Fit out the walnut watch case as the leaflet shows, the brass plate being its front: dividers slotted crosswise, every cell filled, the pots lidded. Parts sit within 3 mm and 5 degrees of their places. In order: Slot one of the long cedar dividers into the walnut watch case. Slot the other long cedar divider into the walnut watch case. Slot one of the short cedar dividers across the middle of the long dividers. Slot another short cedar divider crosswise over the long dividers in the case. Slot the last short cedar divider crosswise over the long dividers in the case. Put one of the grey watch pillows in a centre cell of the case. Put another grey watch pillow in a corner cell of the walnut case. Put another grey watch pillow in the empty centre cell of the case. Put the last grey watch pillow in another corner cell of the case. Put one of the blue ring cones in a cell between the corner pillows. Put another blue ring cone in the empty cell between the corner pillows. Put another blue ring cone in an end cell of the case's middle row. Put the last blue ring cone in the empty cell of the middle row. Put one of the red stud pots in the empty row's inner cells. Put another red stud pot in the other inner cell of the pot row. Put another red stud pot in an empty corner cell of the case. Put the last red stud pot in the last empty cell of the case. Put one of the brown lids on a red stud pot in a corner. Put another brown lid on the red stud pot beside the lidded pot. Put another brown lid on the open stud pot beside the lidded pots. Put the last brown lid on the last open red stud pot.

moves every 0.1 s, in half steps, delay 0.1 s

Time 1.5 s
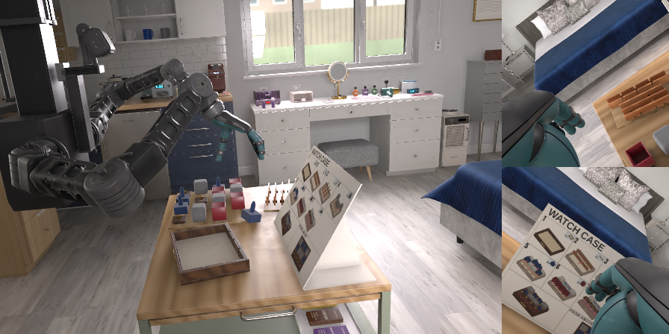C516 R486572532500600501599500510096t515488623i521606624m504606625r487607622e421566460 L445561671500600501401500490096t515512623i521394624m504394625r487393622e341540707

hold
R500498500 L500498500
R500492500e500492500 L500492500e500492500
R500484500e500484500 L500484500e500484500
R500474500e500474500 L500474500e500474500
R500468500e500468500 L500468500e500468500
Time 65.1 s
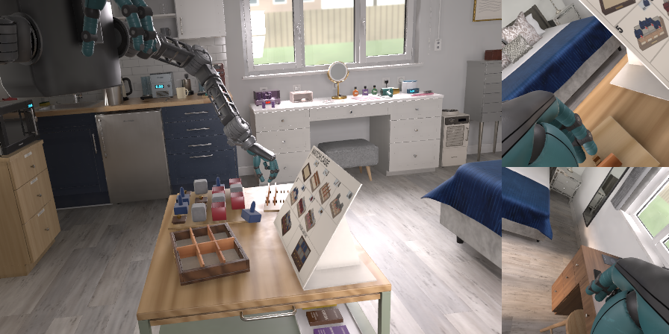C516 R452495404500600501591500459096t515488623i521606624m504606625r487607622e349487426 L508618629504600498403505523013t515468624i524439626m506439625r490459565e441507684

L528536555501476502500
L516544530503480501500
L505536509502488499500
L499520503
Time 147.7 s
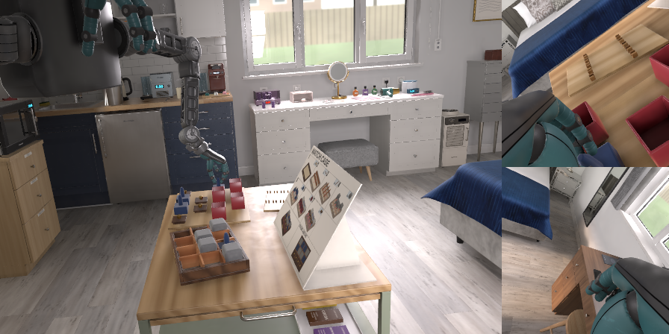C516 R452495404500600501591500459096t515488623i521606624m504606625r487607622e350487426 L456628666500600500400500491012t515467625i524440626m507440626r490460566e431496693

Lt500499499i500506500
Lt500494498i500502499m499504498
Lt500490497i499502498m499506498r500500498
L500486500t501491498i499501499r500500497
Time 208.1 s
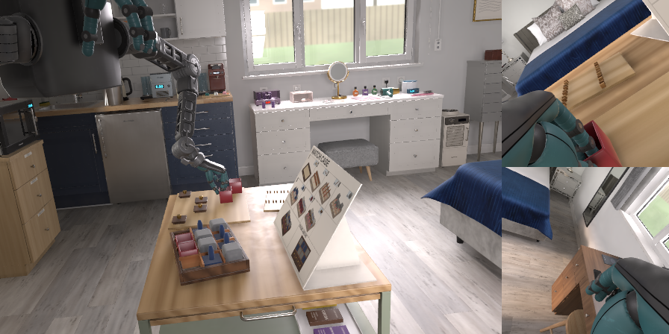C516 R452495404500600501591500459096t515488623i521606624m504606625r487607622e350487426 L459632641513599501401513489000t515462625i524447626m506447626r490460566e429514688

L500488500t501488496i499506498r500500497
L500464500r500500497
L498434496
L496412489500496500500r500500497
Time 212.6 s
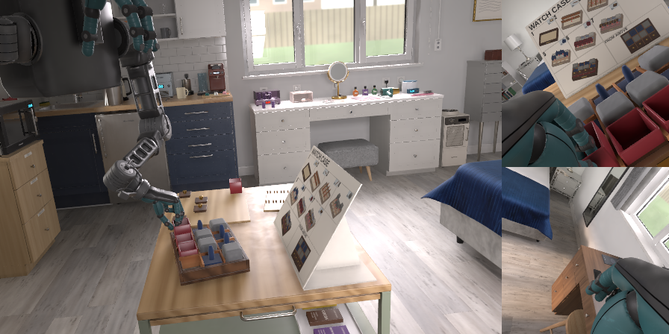C516 R452495404500600501591500459096t515488623i521606624m504606625r487607622e350487426 L431627546516599505405517473000t515461624i524447626m506447625r489457555e405564625

L500518500
L498524501
L498524501
L500518500
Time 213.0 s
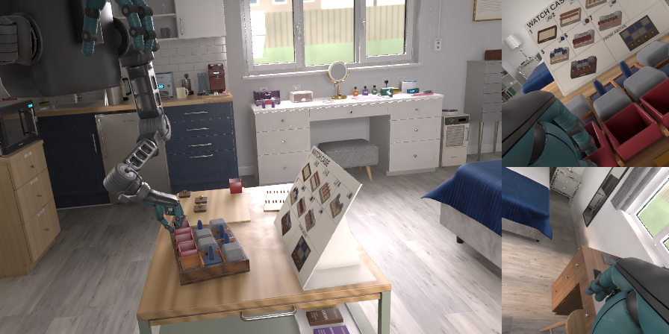C516 R452495404500600501591500459096t515488623i521606624m504606625r487607622e350487426 L431630546516598505405517472000t515461624i524447626m506447625r489457555e405564624

L500510500
hold
hold
hold
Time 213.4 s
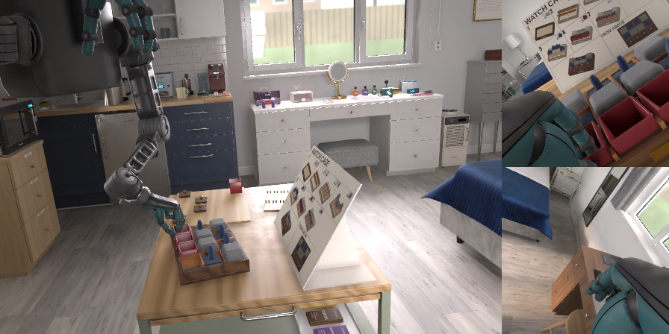C516 R452495404500600501591500459096t515488623i521606624m504606625r487607622e350487426 L431633547516598506405517473000t515461624i524447626m506447625r489457555e404564623

Lt500494498i499503499m500503499
Lt500501500i500501500m500501500
Lt500502500i500498500m500498500
Lt500504500i500496500m500496500
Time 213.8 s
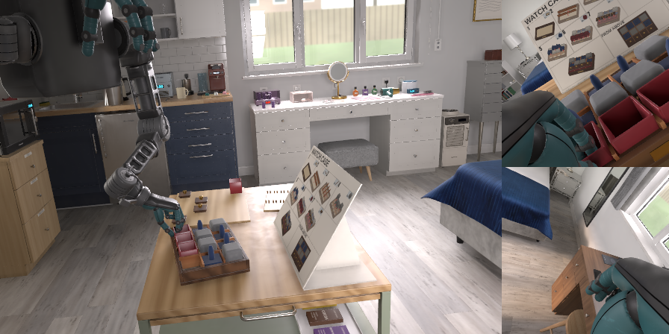C516 R452495404500600501591500459096t515488623i521606624m504606625r487607622e350487426 L431633547516598505405517473000t515462624i524447626m507447626r489457555e404564623

Lt500506500i501489501m500492500r500501503
Li500492500m500493500r501502506
Lt500502500i500496499r501502508
Li499501499m500499500
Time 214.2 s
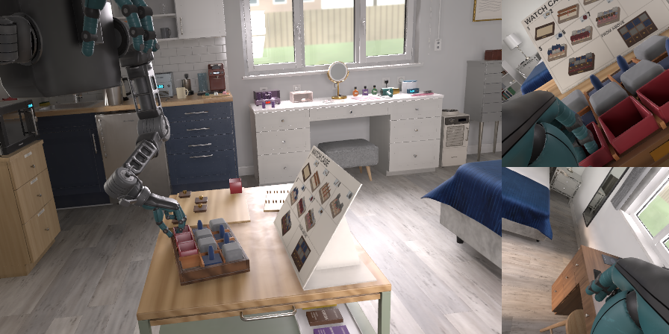C516 R452495404500600501591500459096t515488623i521606624m504606625r487607622e350487426 L431633547516598505405517473014t515468624i524438626m506439626r490459559e404564623

Lr500501505
hold
L500498500
hold
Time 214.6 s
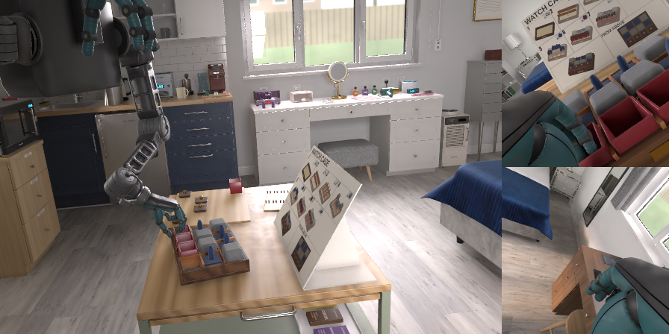C516 R452495404500600501591500459096t515488623i521606624m504606625r487607622e350487426 L431633547516598505405517473013t515467624i524439625m506439626r490460565e404564623

L500484500e509500504
L501462502e512498509
L504438511498492501500e508498519
L509422529495480503500e495498528
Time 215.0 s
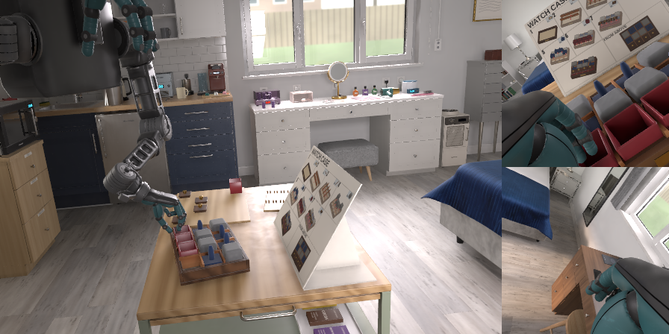C516 R452495404500600501591500459096t515488623i521606624m504606625r487607622e350487426 L431627547516599505405517472013t515467624i524439625m506439626r490460566e406564624

L517434557494470506500e467500543
L528462585494466506500e442496561
L532490605496466505500e449490573
L536502612495468503500e474484578
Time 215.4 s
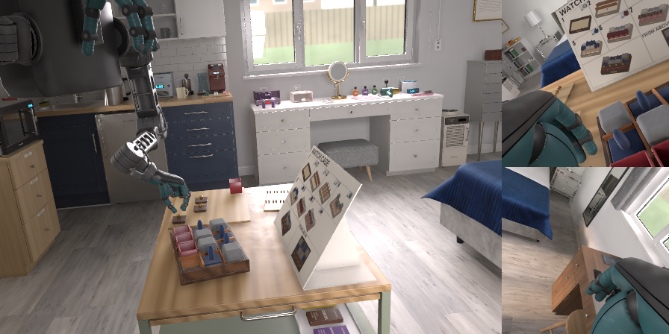C516 R452495404500600501591500459096t515488623i521606624m504606625r487607622e350487426 L435616559512599504413512453013t515467624i524439625m506439626r490460566e400563633

L538504611495470503500e489480576
L535504611496470505500e491476575
L532504610496468505500e491472571
L535504611496468505500e492470568
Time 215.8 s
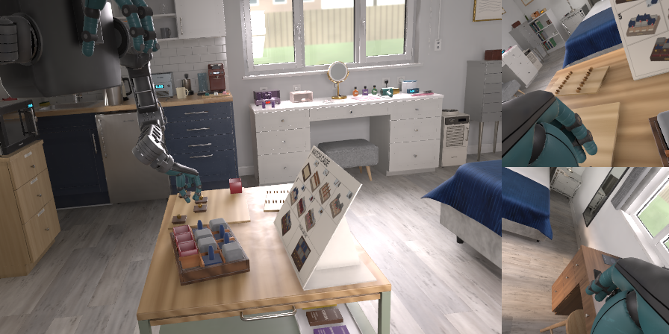C516 R452495404500600501591500459096t515488623i521606624m504606625r487607622e350487426 L442617582509600502424508435013t515467624i524439625m506439626r490460566e396559649

L535504611496470505500e492468568
L533504612496470505500e492464566
L532504610495470503500e490462562
L532504610493468504500e490460558
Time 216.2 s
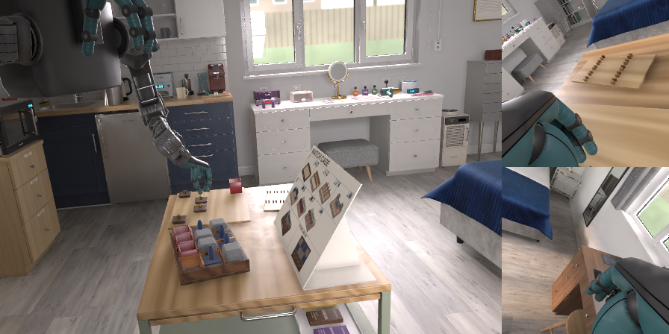C516 R452495404500600501591500459096t515488623i521606624m504606625r487607622e350487426 L449617604506600500440504420013t515467624i524439625m506439626r490460566e395553663

L533504612494468506500e490460553
L535502611496470505500e492460548
L535502611496470505500e492462543
L532504610496470505500e491464539
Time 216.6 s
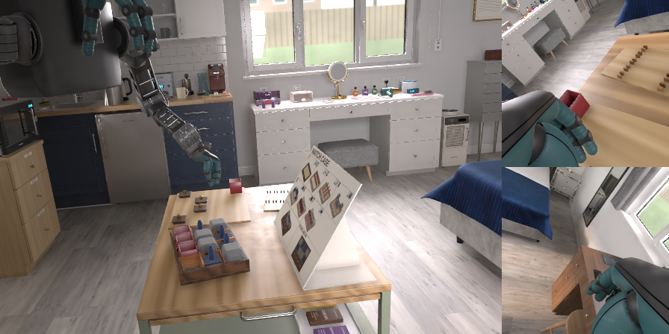C516 R452495404500600501591500459096t515488623i521606624m504606625r487607622e349487426 L456617626504600496458498409013t515467624i524439625m506439626r490460566e393544674

L533504612496470505500e493466533
L533504612496470505500e493470529
L533504612496470505500e495474523
L533504612496470505500e496478518
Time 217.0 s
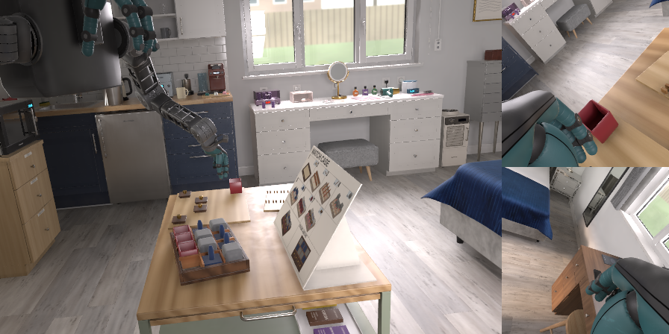C516 R452495404500600501591500459096t515488623i521606624m504606625r487607622e350487426 L463618648502600493478494403013t515467624i524439625m506439626r490460566e391537681

L532504610496470505500e499484512
L533506607496470505500e504492507
L526516586495472503500e509502500
L517528552496478502500
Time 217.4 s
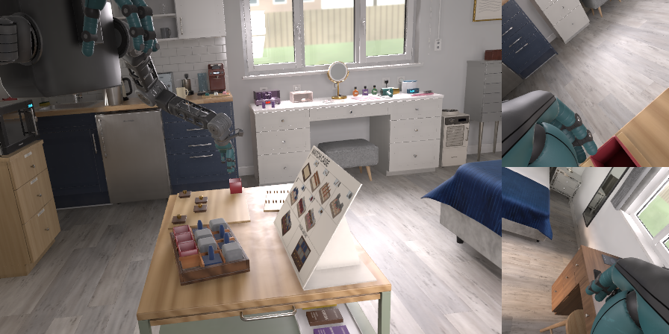C516 R452495404500600501591500459096t515488623i521606624m504606625r487607622e349487426 L469618670501599489499489401013t515467624i524439625m506439626r490460566e391534684

L507530521498486501500
hold
hold
hold
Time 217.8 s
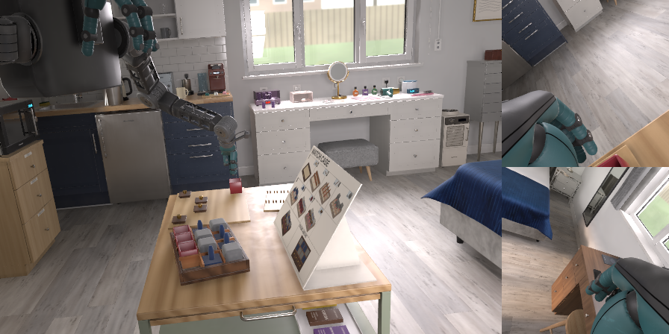C516 R452495404500600501591500459096t515488623i521606624m504606625r487607622e350487426 L471623675501599488508488401013t515467624i524439625m506439626r490460566e393536682

hold
L504514498
L506526499501498502500
L506534499
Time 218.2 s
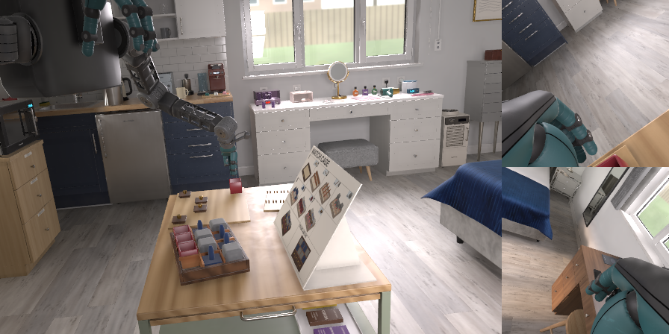C516 R452495404500600501591500459096t515488623i521606624m504606625r487607622e350487426 L471624675501599488508488401013t515467624i524439625m506439626r490460566e393537682

L504530500
L500530500
L502526499
hold
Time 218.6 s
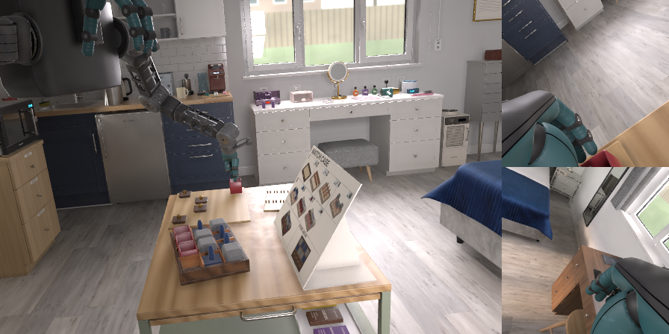C516 R452495404500600501591500459096t515488623i521606624m504606625r487607622e350487426 L472630675501599488509488401013t515467624i524439625m506439626r490460566e395540679

L500506500
hold
hold
hold
Lt500495500i500505500m500506500
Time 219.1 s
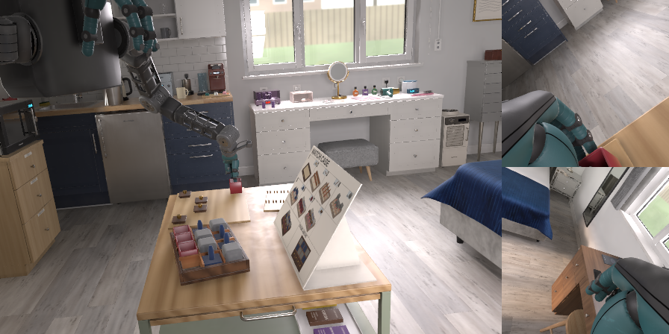C516 R452495404500600501591500459096t515488623i521606624m504606625r487607622e350487426 L472632675501599488509488401013t515467624i524439625m506439626r490460566e396541678

hold
Li500506500m500506499
Lt500496500i500506500m500506499
Lt500496500i500506500
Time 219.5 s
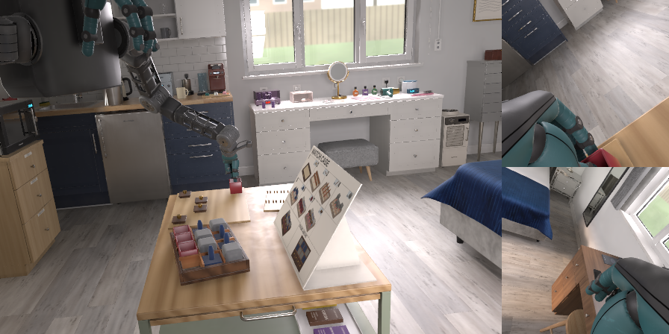C516 R452495404500600501591500459096t515488623i521606624m504606625r487607622e350487426 L472632675501599488509488401003t515462624i524445626m507445626r490460566e396541678

Lt500499500i500502500m500501500
Lt500495498i499502499m499501499
Lt501490496i498504497m499503497r500500497
Lt501488495i498505497m499505497
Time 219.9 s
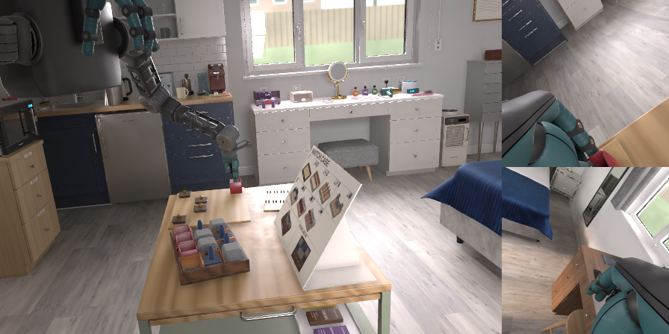C516 R452495404500600501591500459096t515488623i521606624m504606625r487607622e350487426 L472632675501599488509488401001t515462625i524447626m506446626r490460566e396541678

Lr500500497
L500486500i499506498m500506498r500500497
L500460500t501490497e494480519
L500436500500508500500r500500497e490464533
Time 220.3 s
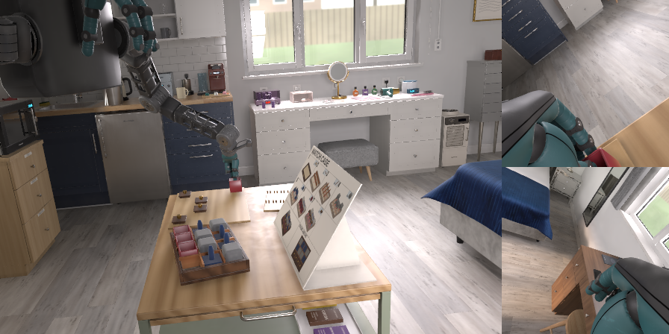C516 R452495404500600501591500459096t515488623i521606624m504606625r487607622e350487426 L472630675501599488509488401000t515461624i523447625m506447625r490460562e395541678

L498422496498524501500
L497426481498536501500r500499497
L494436464498540501500
L495452446500542500500
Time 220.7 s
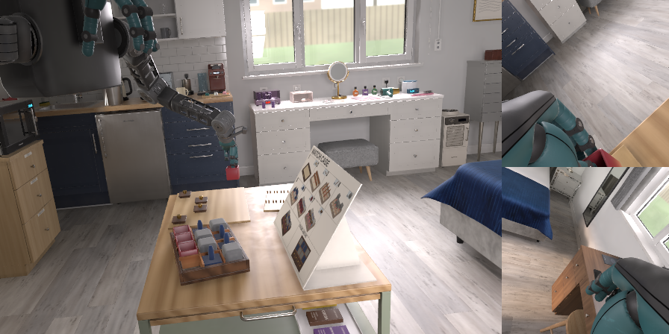C516 R452495404500600501591500459096t515488623i521606624m504606625r487607622e349487426 L471616672498599488492488401000t515461624i524447625m507447625r490460558e393532686

L493468429500542500500r500499498e510476518
L493482415499542503500e522486511
L491492405499542503500e526498502
L491496400498542501500r500498499e529506495
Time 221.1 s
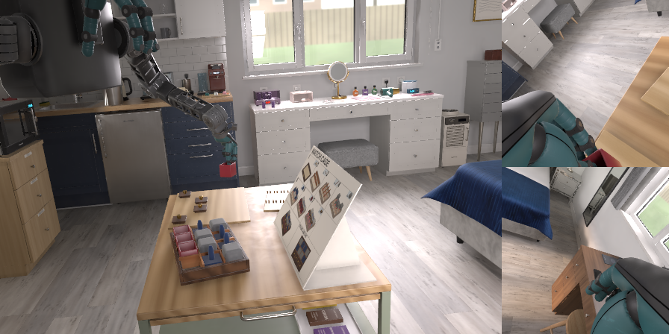C516 R452495404500600501591500459096t515488623i521606624m504606625r487607622e350487426 L470610657494599489463488408000t515461624i524447625m507447625r490458556e394527689

L490498398498542501500e529514491
L491498400498542501500e529518486
L492496397498542501500e531524481
L490496398498542501500e529528478
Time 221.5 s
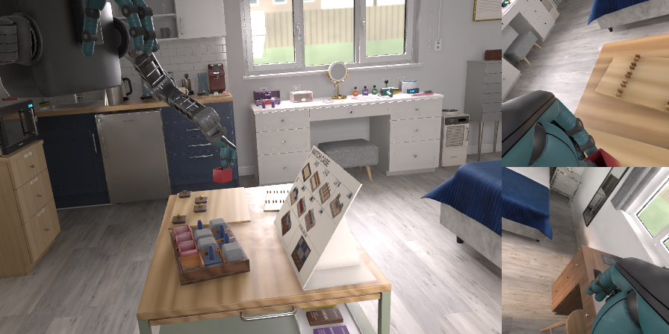C516 R452495404500600501591500459096t515488623i521606624m504606625r487607622e350487426 L468610637490599492438487422000t515461624i524447625m507447625r490457555e400530687

L490496398498542501500e527532474
L490498398498542501500e526534468
L492498397498542501500e526536463
L490496398498542501500e524536460
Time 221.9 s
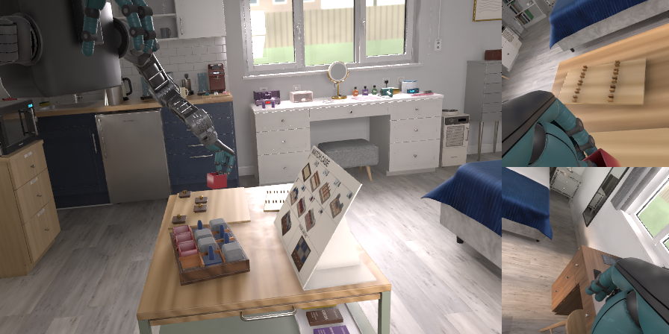C516 R452495404500600501591500459096t515488623i521606624m504606625r487607622e350487426 L466609616487599495419486444000t515461624i524447625m507447625r490457555e406536682

L490496398497542499500e523536458
L490496398497542499500e525536454
L490498398498542501500e526536452
L490496398500542500500e526534447
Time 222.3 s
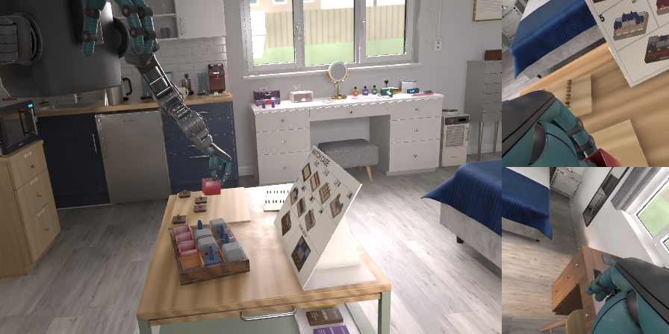C516 R452495404500600501591500459096t515488623i521606624m504606625r487607622e350487426 L463609596485599498406485470000t515461624i524447625m507447625r490457555e411544673

L489496399500542500500e527532445
L489496399498542501500e529530444
L489498399498542501500e528528442
L490496398498542501500e528524439
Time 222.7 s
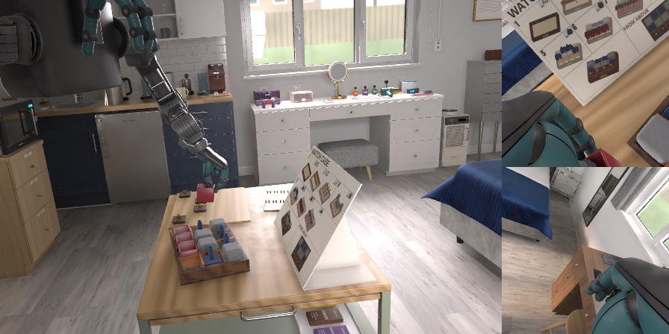C516 R452495404500600501591500459096t515488623i521606624m504606625r487607622e350487426 L461609576484599503401484498000t515461624i524447625m507447625r490457555e416550662

L490496398498542501500e529520436
L491496400500542500500e531516435
L489498401500542500500e532514433
L489498399498542501500e531512431
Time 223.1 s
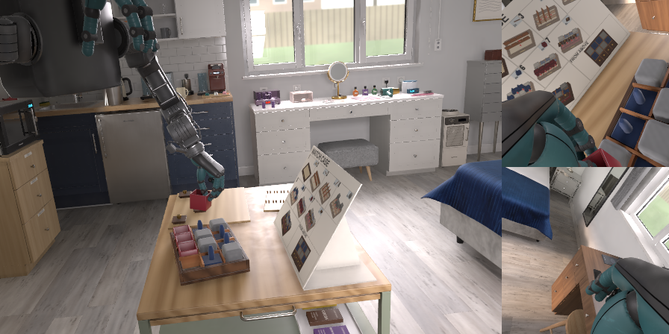C516 R452495404500600501591500459096t515488623i521606624m504606625r487607622e350487426 L459609555485599508405483527000t515461624i524447625m507447625r490457555e422555649

L489496399498542501500e530508429
L489496399498542501500e531504426
L489496399500540500500e530500425
L489498399500540500500
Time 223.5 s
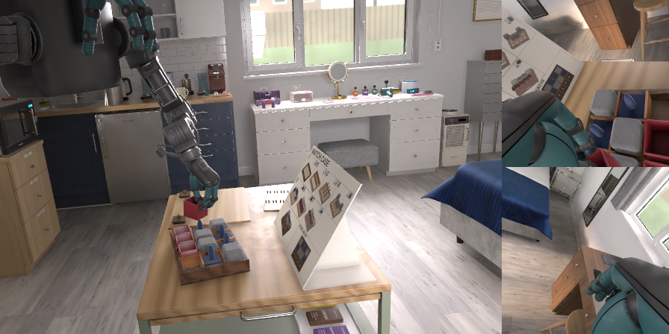C516 R452495404500600501591500459096t515488623i521606624m504606625r487607622e350487426 L457609535486598512417482553000t515461624i524447625m507447625r490457555e428557634

L489496399498542501500
L489498401498542501500
L489498401500542500500
L490502405500542500500
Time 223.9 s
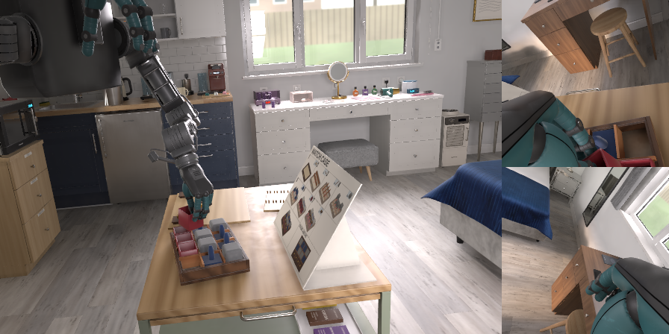C516 R452495404500600501591500459096t515488623i521606624m504606625r487607622e350487426 L455608515489598515436482575000t515461624i524447625m507447625r490457555e433555618

L492508413498540501500
L494520435498536501500
L495530457498530501500
L498536476500526500500
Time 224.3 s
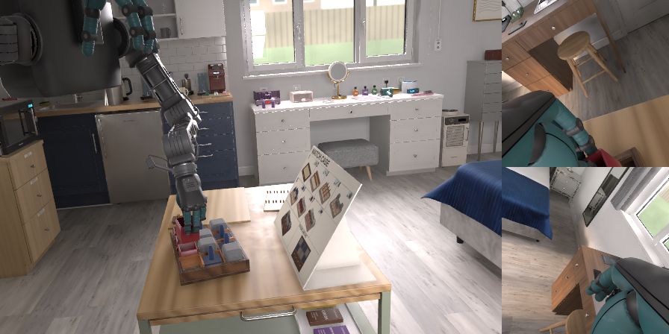C516 R452495404500600501591500459096t515488623i521606624m504606625r487607622e350487426 L453611499493598517459481589000t515461624i524447625m507447625r490457555e436551602

L499538489500520500500
L500528496500514500500
hold
L500504500
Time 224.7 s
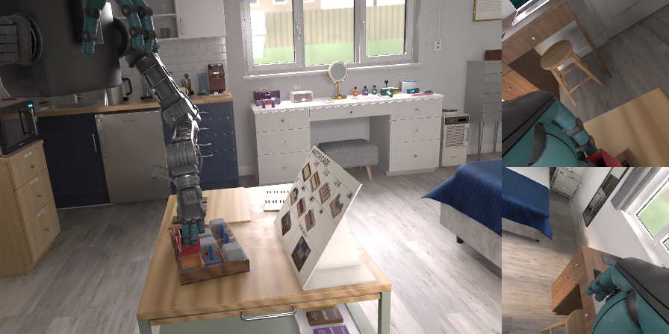C516 R452495404500600501591500459096t515488623i521606624m504606625r487607622e350487426 L453618497495598518471481594000t515461624i524447625m507447625r490457555e436550598

Lt502489496i499505498m499506496
hold
L500500500497500499500
L494502497492500493500
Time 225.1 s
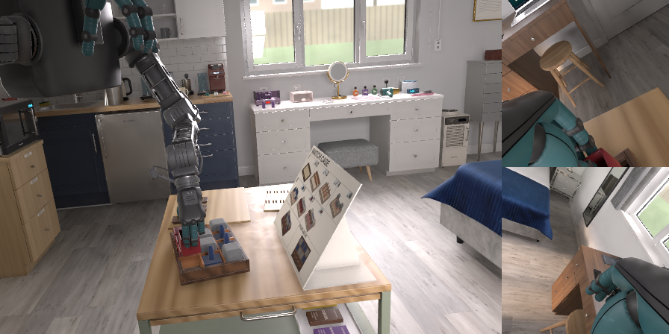C516 R452495404500600501591500459096t515488623i521606624m504606625r487607622e350487426 L453618497495598518471481594000t515461624i524447625m506447625r490457555e436550598

L487506493484500488500
L488518495488500491500
L496530497
L503522496
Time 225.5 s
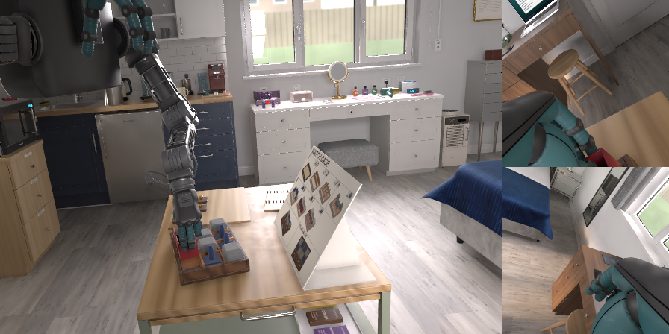C516 R452495404500600501591500459096t515488623i521606624m504606625r487607622e350487426 L451620496501599511470490595000t515461624i524447625m506447625r490457555e434552601

hold
hold
L501500502
hold
L501502502499500503500
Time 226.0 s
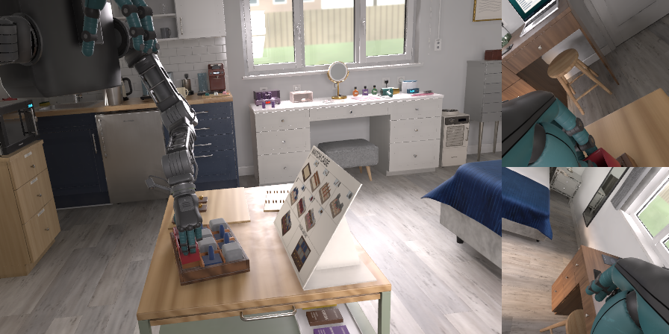C516 R452495404500600501591500459096t515488623i521606624m504606625r487607622e350487426 L451622495501599511470490595000t515461624i524447625m506447625r490457555e433552600

L505504502498502508500
L507508501498502508500m500505498
L505512502498502505500
L501512502
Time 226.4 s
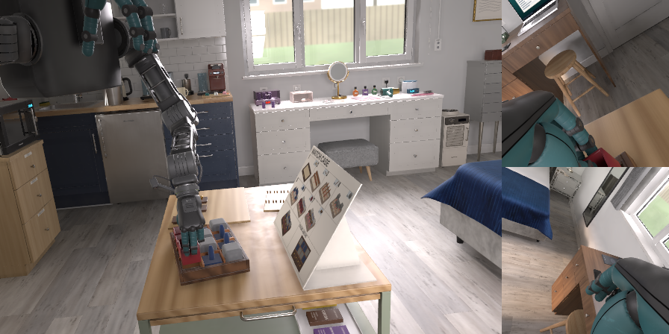C516 R452495404500600501591500459096t515488623i521606624m504606625r487607622e350487426 L452624495497600509471490595000t515461624i524447625m506447625r490457555e434552600

L503510505
L502510504e506496499
L501516502
L500516500
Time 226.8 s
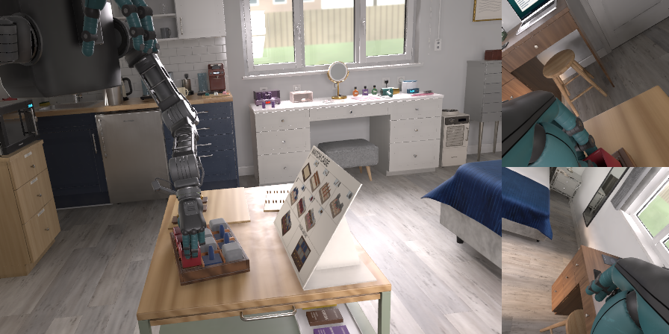C516 R452495404500600501591500459096t515488623i521606624m504606625r487607622e350487426 L452626496496599509471490595000t515461624i524447625m507447625r490457555e434552600

hold
hold
hold
L499510498
